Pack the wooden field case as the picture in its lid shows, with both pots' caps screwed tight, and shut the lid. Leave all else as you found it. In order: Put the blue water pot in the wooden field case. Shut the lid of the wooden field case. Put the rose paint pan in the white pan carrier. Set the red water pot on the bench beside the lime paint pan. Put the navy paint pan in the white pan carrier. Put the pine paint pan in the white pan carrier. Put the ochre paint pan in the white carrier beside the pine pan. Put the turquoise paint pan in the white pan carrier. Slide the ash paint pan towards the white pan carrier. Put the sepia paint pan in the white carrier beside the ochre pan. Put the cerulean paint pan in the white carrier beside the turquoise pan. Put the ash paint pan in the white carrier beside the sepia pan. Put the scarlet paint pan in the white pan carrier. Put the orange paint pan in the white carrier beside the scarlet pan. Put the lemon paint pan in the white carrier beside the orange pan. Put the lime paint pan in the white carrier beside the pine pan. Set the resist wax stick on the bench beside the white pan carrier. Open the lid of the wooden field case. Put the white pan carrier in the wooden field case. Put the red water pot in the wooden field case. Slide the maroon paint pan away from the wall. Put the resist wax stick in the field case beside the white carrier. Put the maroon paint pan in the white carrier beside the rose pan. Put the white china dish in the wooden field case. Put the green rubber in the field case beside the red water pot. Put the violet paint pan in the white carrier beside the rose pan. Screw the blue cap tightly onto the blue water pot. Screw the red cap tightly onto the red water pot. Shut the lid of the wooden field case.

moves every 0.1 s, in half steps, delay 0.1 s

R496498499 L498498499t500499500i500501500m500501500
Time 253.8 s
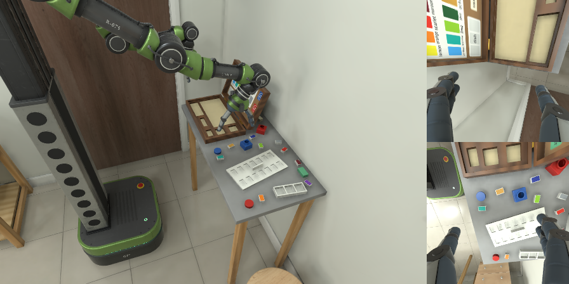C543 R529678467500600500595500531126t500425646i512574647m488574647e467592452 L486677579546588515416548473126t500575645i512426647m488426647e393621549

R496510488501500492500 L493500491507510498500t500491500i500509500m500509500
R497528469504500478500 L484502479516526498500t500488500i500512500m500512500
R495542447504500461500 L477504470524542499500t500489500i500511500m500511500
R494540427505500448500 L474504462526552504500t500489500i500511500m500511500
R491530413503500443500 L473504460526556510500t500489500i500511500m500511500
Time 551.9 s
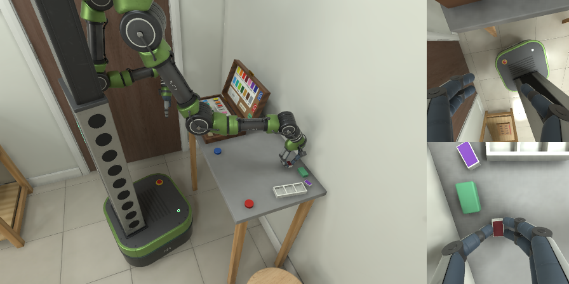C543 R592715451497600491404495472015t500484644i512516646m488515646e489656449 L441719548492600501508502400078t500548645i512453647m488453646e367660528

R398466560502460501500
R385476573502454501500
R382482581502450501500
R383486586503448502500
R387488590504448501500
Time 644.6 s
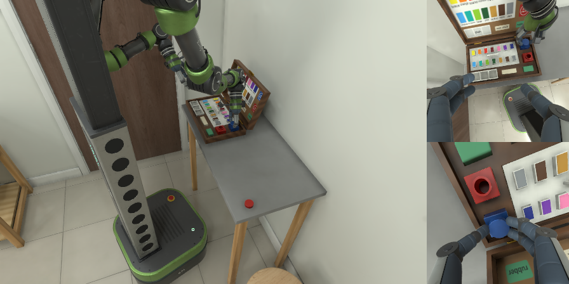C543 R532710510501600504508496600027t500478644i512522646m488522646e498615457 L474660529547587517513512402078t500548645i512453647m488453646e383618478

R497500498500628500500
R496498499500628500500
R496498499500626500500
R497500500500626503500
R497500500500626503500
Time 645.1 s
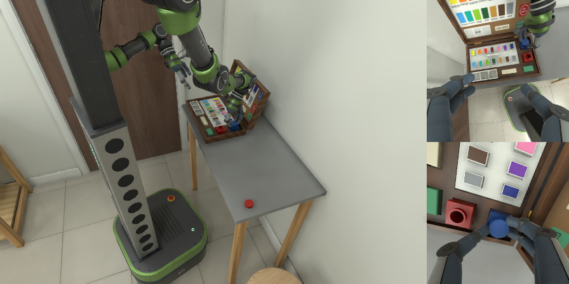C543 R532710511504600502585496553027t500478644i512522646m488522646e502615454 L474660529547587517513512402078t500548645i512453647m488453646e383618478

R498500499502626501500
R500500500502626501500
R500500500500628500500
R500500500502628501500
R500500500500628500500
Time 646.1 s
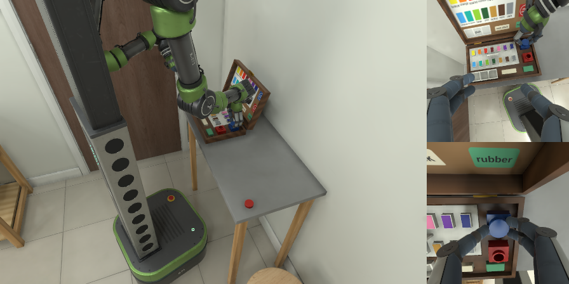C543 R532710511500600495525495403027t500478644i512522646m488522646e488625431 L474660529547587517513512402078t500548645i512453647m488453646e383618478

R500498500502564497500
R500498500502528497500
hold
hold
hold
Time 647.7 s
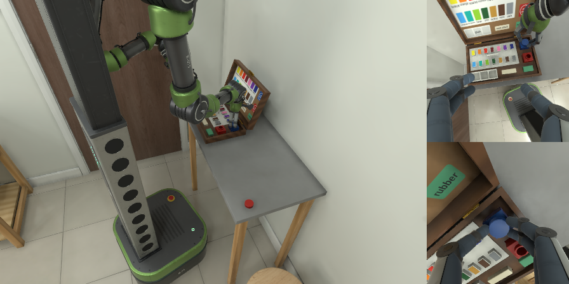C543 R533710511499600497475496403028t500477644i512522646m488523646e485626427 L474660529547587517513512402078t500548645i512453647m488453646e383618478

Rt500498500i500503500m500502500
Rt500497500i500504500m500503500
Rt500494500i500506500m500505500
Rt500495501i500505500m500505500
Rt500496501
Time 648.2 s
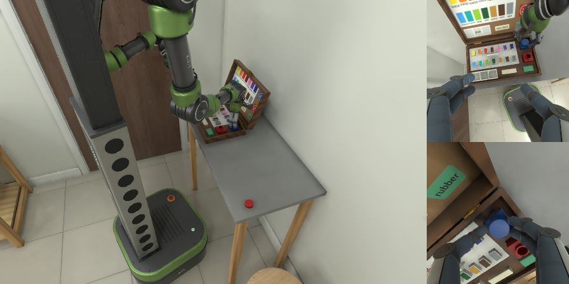C543 R533710512499600497475497403040t500471645i512529646m488529646e485626428 L474660529547587517513512402078t500548645i512453647m488453646e383618478

hold
hold
R497498498500486500500t500499500
R497494498500464500500
R497494498500442500500
R498498499500432500500
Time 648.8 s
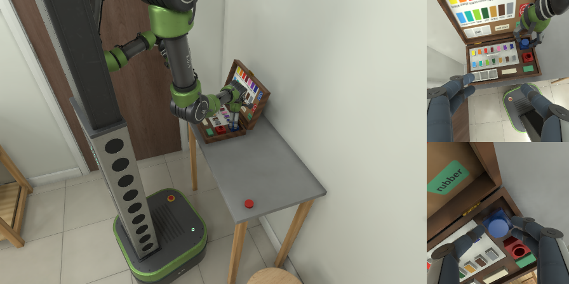C543 R533709511500600496491496400044t500469645i512530646m488530646e485626428 L474660529547587517513512402078t500548645i512453647m488453646e383618478

R498502499502440501500
R497502500502462501500
Rt500505500i500495500m500495500
hold
Rt500505500m500495500
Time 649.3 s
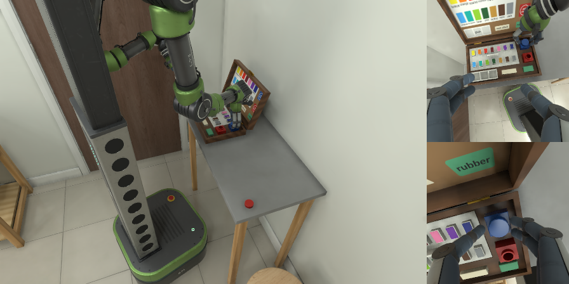C543 R532710511500600497519497402037t500472645i512527646m488527646e487625430 L474660529547587517513512402078t500548645i512453647m488453646e383618478

Rt500505500i500496500m500495500
Rt500504500i500496500m500495500
Rt500502500i500499500m500499500
Rt500509497i500493498m500494498
Rt500516494i500488496m500488496
R501500498500514500500t500517493i500486496m500487496
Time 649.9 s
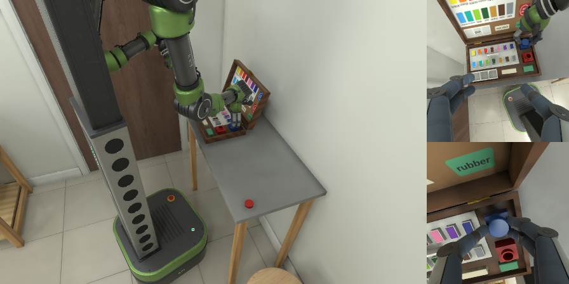C543 R532710511500600497518497402029t500477645i512523646m488523646e487625430 L474660529547587517513512402078t500548645i512453647m488453646e383618478

R501500498500536500500t500516494i500486496m500486496
R500500497500558500500
R500500497500568500500
R501500498501560498500
R500500500501538498500
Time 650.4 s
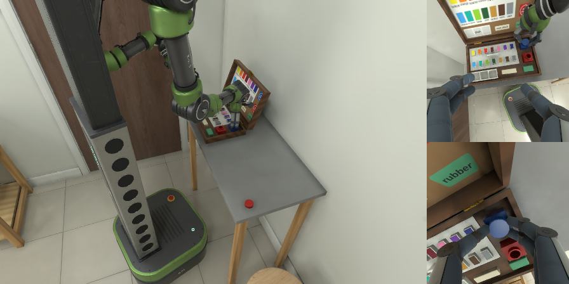C543 R533710511499600496487496401027t500479644i512523646m488522646e485626428 L474660529547587517513512402078t500548645i512453647m488453646e383618478

hold
hold
hold
hold
Rt500508498i500493498m500493498
Rt500499500i500499500m500499500
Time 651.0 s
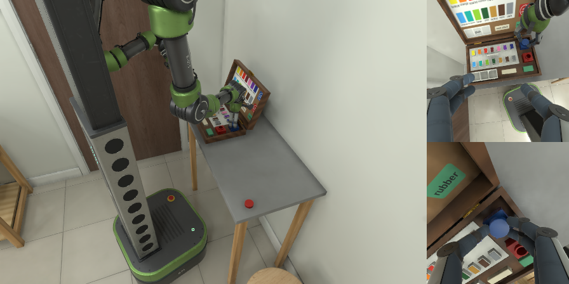C543 R533710511499600497476497403027t500479644i512523646m488523646e485626427 L474660529547587517513512402078t500548645i512453647m488453646e383618478

Rt500499500i500501500m500501500
Rt500498500i500503500m500502500
Rt500497500i500504500m500503500
Rt500494500i500506500m500505500
R500498497t500494500m500505500
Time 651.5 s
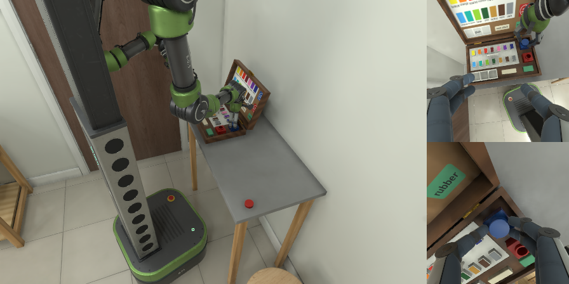C543 R533710512499600497475497403036t500474645i512528646m488527646e485626427 L474660529547587517513512402078t500548645i512453647m488453646e383618478

Rt500495501
hold
hold
R498498499500488500500
R497494498500464500500
R497494500500442500500
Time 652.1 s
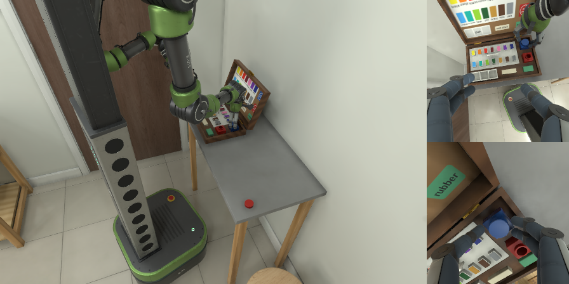C543 R533710511499600497479497402045t500468646i512531646m488530646e485626427 L474660529547587517513512402078t500548645i512453647m488453646e383618478

R497498500500430500500
R497502500500440500500
R498502499500462500500
Rt500505500i500492500m500495500
Ri500490500
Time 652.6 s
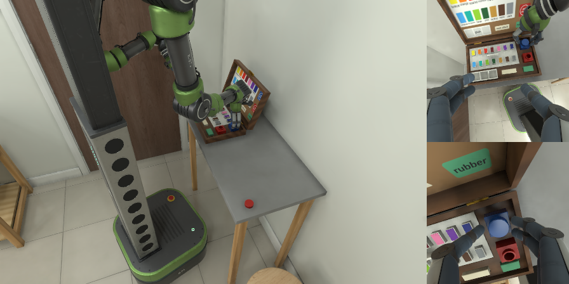C543 R532710511501600496518496402044t500469646i512530646m488530646e487625430 L474660529547587517513512402078t500548645i512453647m488453646e383618478

R498498499t500505500i500496500m500495500
Rt500505500i500496500m500495500
Rt500505500m500495500
Rt500503499m500498500
Rt500508497i500493498m500494498
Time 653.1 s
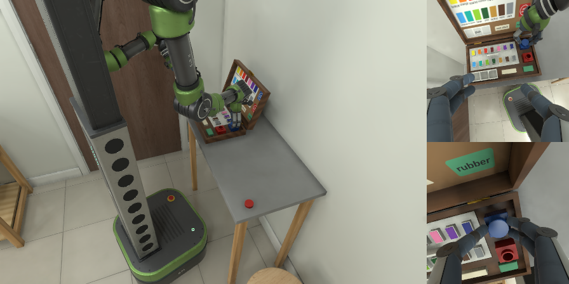C543 R532710511501600496519496402030t500476646i512523647m488524647e487625430 L474660529547587517513512402078t500548645i512453647m488453646e383618478

Rt500514495i500488497m500489497
R498500499500514500500t500514495i500488496
R500500497500536500500t500514495i500488496m500488496
R500500497500558500500
R500498497500570500500
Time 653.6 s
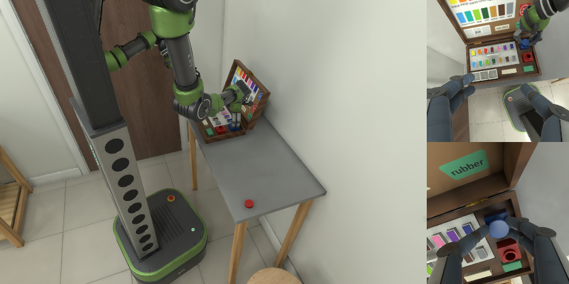C543 R533710511500600496502496400027t500477644i512521646m488523646e486626429 L474660529547587517513512402078t500548645i512453647m488453646e383618478

R498498499503560500500
R497498500503538500500
Rt500514496m500486496
Ri500491498m500484496
hold
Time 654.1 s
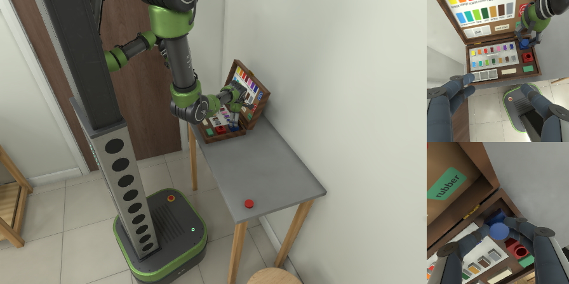C543 R533710511499600497476497403025t500479644i512519646m488525647e485626427 L474660529547587517513512402078t500548645i512453647m488453646e383618478

hold
Rt500510497i500494498m500488497
Rt500503499i500498499m500496499
Rt500499500i500501500m500501500
Rt500498500i500502500m500502500
Rt500497500i500503500m500503500
Rt500495500i500504500m500503500
Rt500492501i500509501m500504500
Ri500509501m500501500
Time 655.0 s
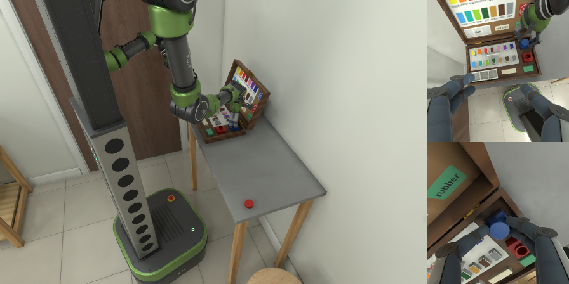C543 R533710512499600497476497403035t500474645i512523646m488529647e484626427 L474660529547587517513512402078t500548645i512453647m488453646e383618478

hold
Rt500499500i500502500
hold
hold
R498478499
R498454499
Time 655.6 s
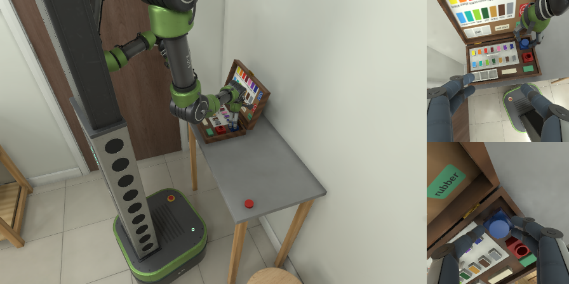C543 R533710512499600497476497403044t500469645i512531647m488530647e484626427 L474660529547587517513512402078t500548645i512453647m488453646e383618478

R498428499
R498416496
R498424496
R500440497
R498466499
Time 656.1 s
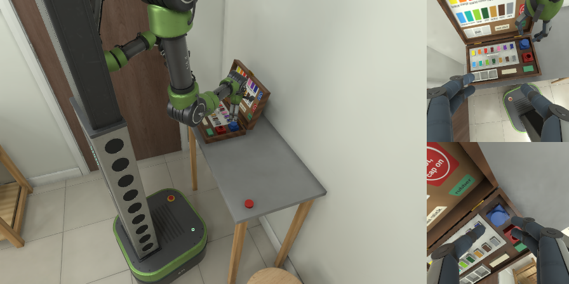C543 R533696511499600497476497403044t500469645i512530647m488530647e482627424 L474660529547587517513512402078t500548645i512453647m488453646e383618478

hold
hold
hold
B500500499
B500500490
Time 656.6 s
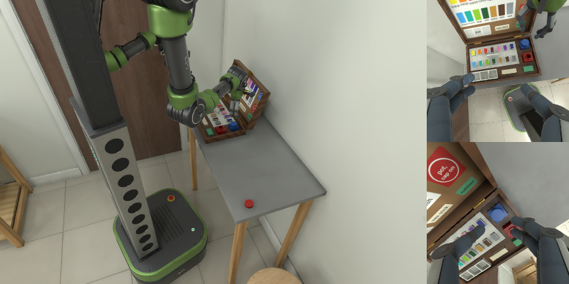C543 R533693511499600497475497403044t500469645i512530647m488530647e482627424 L474660529547587517513512402078t500548645i512453647m488453646e383618478

B501501473
B501501455
B502501444
B502501439
B502502441
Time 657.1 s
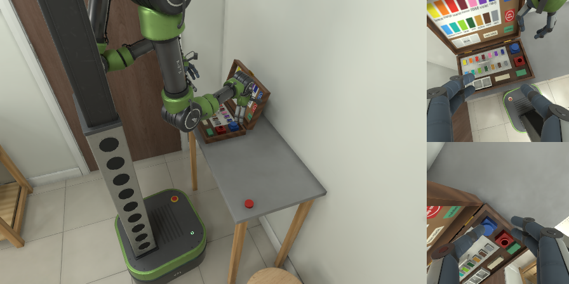C543 R542693494499600497460497408044t500469645i512530647m488530647e478627416 L487660521549587509497512401078t500548645i512453647m488453646e389618485

B501501451
B501501466
hold
hold
hold
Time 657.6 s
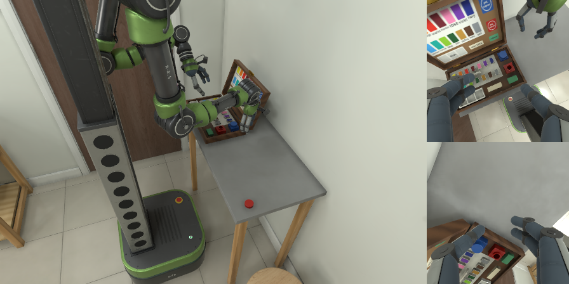C543 R546693483498600498451497413044t500469645i512530647m488530647e474627412 L494660515549587504486512402078t500548645i512453647m488453646e393618490

hold
hold
hold
R499502478500480500500t500497500i500502500m500503500
R497504457502458501500
R494506439502438501500
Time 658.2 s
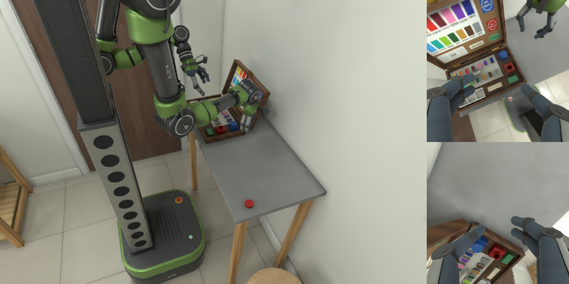C543 R546693482498600497456497410046t500468645i512531647m488531647e474627411 L494660516550587504487512402078t500548645i512453647m488453646e393618490

R495506430504430502500
R496506429504426500500
R495508426504424500500
R495508426503422499500
R495508426503422497500
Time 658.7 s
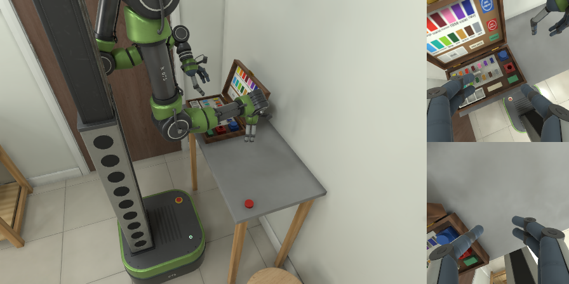C543 R545695467499600499506499400048t500466645i512532647m488532647e472627408 L494660515550587504487512402078t500548645i512453647m488453646e393618490

R497508427503424493500
R495508426506426487500
R494508428506428481500
R493508430507428475500
R491508431502430470500
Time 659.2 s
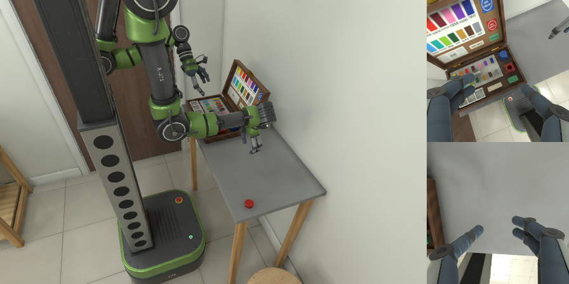C543 R544697451508600504558499418049t500466645i512532647m488532647e469627406 L494660515550587504487512402078t500548645i512453647m488453646e393618490

R491508431499430467500
R492508431495432465500
R493508430491432466500
R492508431484432467500
R493508430478432469500
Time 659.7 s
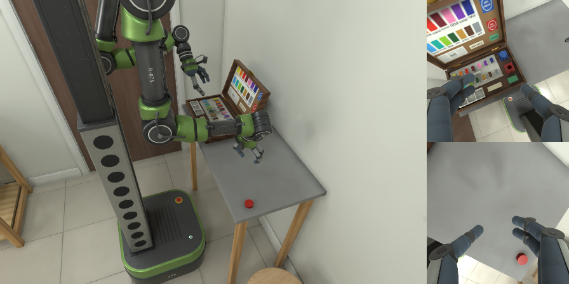C543 R544698437528595512588480457049t500466645i512532647m488532647e460627404 L494660515550587504487512402078t500548645i512453647m488453646e393618490

R493508430472432473500
R494508428467432479500
R496508429465432485500
R496510429463432491500
R498510429461432499500
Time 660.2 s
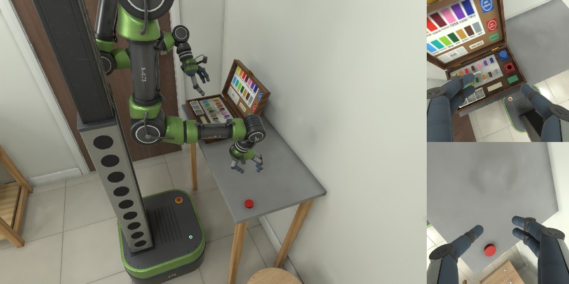C543 R542700421538592510592461510049t500466645i512532647m488532647e454626403 L494660515550587504487512402078t500548645i512453647m488453646e393618490

R498510429463432506500
R500512430466434514500
R501514431469434522500
R502516435476436531500
R503520442482442538500
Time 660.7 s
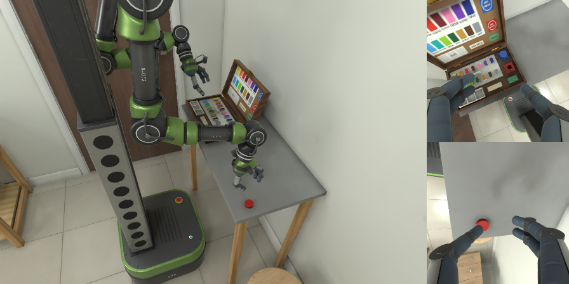C543 R542703406527596504576476561049t500466645i512532647m488532647e458627405 L494660515550587504487512402078t500548645i512453647m488453646e393618490

R504526456491454537500
R503534468495468533500
R501528483498482521500
R499520493499492513500
R498512499
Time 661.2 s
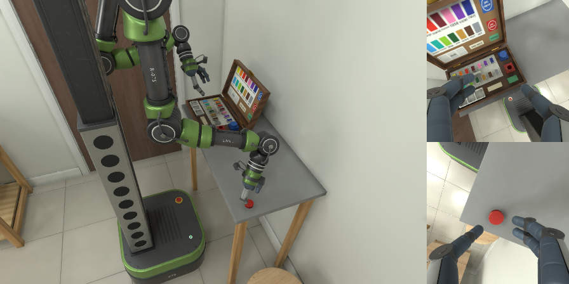C543 R542709398503600503559496581049t500466645i512532647m488532647e469627406 L494660515550587504487512402078t500548645i512453647m488453646e393618490

R498508499
hold
hold
hold
R500516500
R500534500
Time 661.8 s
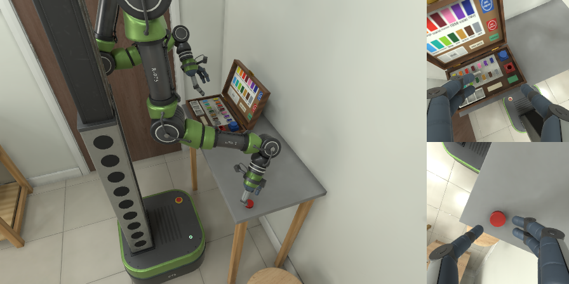C543 R542711398502600503559497581049t500466645i512532647m488532647e470627406 L494660515550587504487512402078t500548645i512453647m488453646e393618490

R498546499
R498546499t500504500i500496500m500495500
R498536499t500511500i500489500m500489500
R500522500t500505499i500496499m500495499
Rt500502500i500498500m500497500
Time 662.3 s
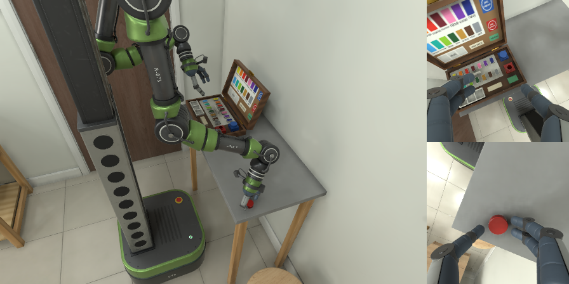C543 R542719398501600503559497581036t500473645i512526647m488526647e473627406 L494660515550587504487512402078t500548645i512453647m488453646e393618490

R497504501t500501500i500499500m500498500
Rt500509498i500492498m500492498
Rt500502500i500497500m500497500
R498498499t500501500m500498500
Rt500509498i500494499m500492498
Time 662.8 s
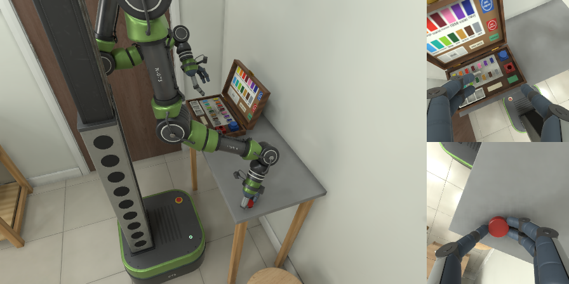C543 R542720398502600503559497581030t500475645i512524646m488523646e474627406 L494660515550587504487512402078t500548645i512453647m488453646e393618490

Rt500517494i500487496m500486495
Rt500519493i500485495m500485495
Ri500485495m500484495
Rt500516494m500485495
hold
